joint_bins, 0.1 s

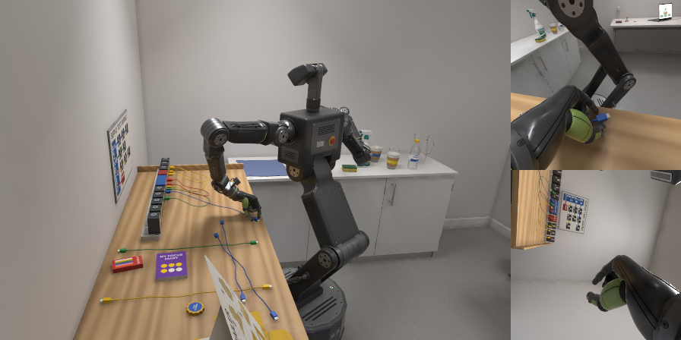R joints -13 43 53 119 125 -71 -104, 368 -365 329, 92 27 -27, -15 91 40, 7, tips 15 31 124, 15 63 126, 7 43 74, -10 40 66, -21 39 60. L joints 0 103 -67 125 124 -49 -93, 22 337 15, -55 2 -84, 5 100 -1, 13, tips 16 -27 124, 15 -67 125, 6 -43 74, -10 -40 66, -22 -39 59. Torso joints 439. Base. Camera -1056 1314 781, 70 -63 -35, -66 -75 3

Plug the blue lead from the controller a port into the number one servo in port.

128 128 128 128 128 128 128 18 128 128 128 128 128 128 128 128 128 128 128 128 128 128 128 128 128 128 128 128 128 128 33 128 126 128 128 129 128 128 128 128 128 128 128 128 128 128 128 128 128 128
